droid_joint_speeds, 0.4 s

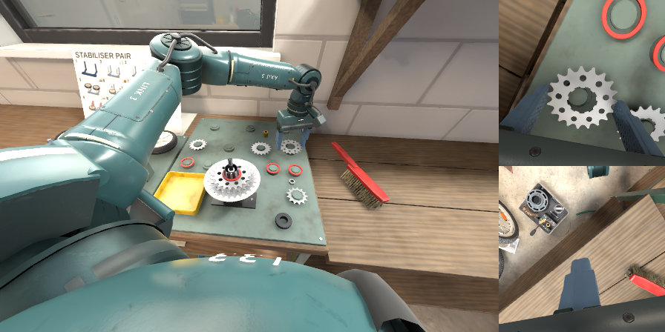R joints 134 62 -109 117 -63 99 -127, 361 -268 194, 0 0 -100, 0 100 0, 0. L joints 105 28 -114 73 -72 78 -92, 560 177 38, 0 0 -100, -72 69 0, 79. Torso joints 291. Base. Head 33 45. Camera 98 45 391, 59 39 -71, 55 -84 0

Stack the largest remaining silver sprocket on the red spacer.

[0.00, 0.00, 0.00, 0.00, 0.00, 0.00, 0.00, 1.00, 0.41, 0.35, 0.00, 0.70, 0.09, 0.14, 0.31, 0.38, 0.000, 0.000, 0.000, 0.000, 0.00, 0.00]
